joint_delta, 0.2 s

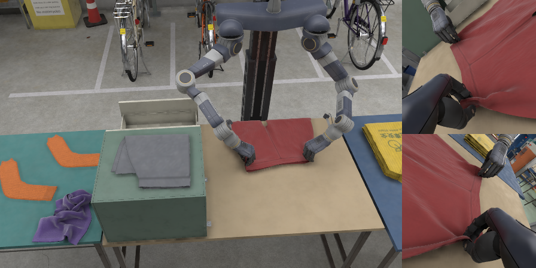R joints 49 72 -109 73 116 -49 -74, 495 -168 834, 0 0 -100, 14 99 0, 0, tips 15 44 122, 21 58 125, 5 57 124, -13 52 122, -27 54 109. L joints 49 47 -75 74 79 -73 -67, 494 155 834, 0 0 -100, -15 99 0, 0, tips 17 -44 121, 21 -59 125, 4 -58 125, -12 -53 122, -28 -55 109. Torso joints 620. Base. Camera 1638 -426 2181, -70 3 -71, 6 100 -2

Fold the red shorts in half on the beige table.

R503501499505498503502500t503514494i500489496m499496499r500500500l500500500 L503499499505498500502501t501488495i499511496m500506497r500500500l500500500 B502499499
